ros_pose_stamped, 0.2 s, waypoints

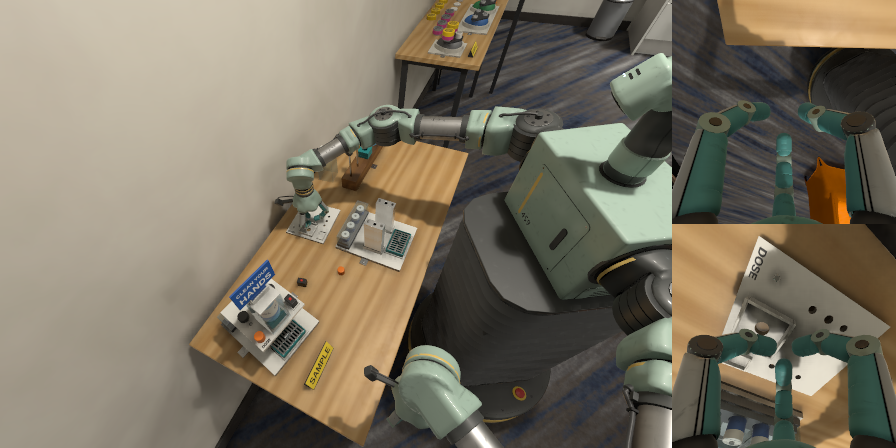R 618 -331 26, 0 0 -100, -46 -89 0, 18, tips 0 -17 133, 15 9 132, -15 8 132. L 419 273 141, 0 0 -100, 0 -100 0, 34, tips 0 25 147, 22 -12 147, -22 -13 147. Base. Camera 527 361 884, 0 -61 -79, -99 9 -7
right_pose: {position: {x: 0.6176, y: -0.3308, z: 0.0265}, orientation: {x: -0.972, y: 0.237, z: 0.002, w: 0.001}}
right_gripper: {position: 0.0178}
right_thumb: {thumb_x: 0.0000, thumb_y: -0.0168, thumb_z: 0.1325}
right_index: {index_x: 0.0147, index_y: 0.0089, index_z: 0.1324}
right_middle: {middle_x: -0.0146, middle_y: 0.0081, middle_z: 0.1321}
left_pose: {position: {x: 0.4194, y: 0.2732, z: 0.1405}, orientation: {x: -1.000, y: 0.000, z: 0.001, w: 0.000}}
left_gripper: {position: 0.0340}
left_thumb: {thumb_x: 0.0000, thumb_y: 0.0251, thumb_z: 0.1465}
left_index: {index_x: 0.0216, index_y: -0.0124, index_z: 0.1468}
left_middle: {middle_x: -0.0217, middle_y: -0.0126, middle_z: 0.1467}
base: {forward: 0.0000, left: 0.0000, turn_left: 0.000}

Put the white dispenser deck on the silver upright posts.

right_pose: {position: {x: 0.6184, y: -0.3304, z: 0.0090}, orientation: {x: -0.972, y: 0.236, z: 0.001, w: 0.001}}
right_gripper: {position: 0.0109}
right_thumb: {thumb_x: 0.0000, thumb_y: -0.0123, thumb_z: 0.1326}
right_index: {index_x: 0.0112, index_y: 0.0064, index_z: 0.1324}
right_middle: {middle_x: -0.0111, middle_y: 0.0061, middle_z: 0.1321}
left_pose: {position: {x: 0.4195, y: 0.2731, z: 0.1405}, orientation: {x: -1.000, y: 0.000, z: 0.001, w: 0.000}}
left_gripper: {position: 0.0341}
left_index: {index_x: 0.0219, index_y: -0.0125, index_z: 0.1469}
left_middle: {middle_x: -0.0220, middle_y: -0.0127, middle_z: 0.1468}
base: {forward: -0.0003, left: -0.0001, turn_left: 0.000}
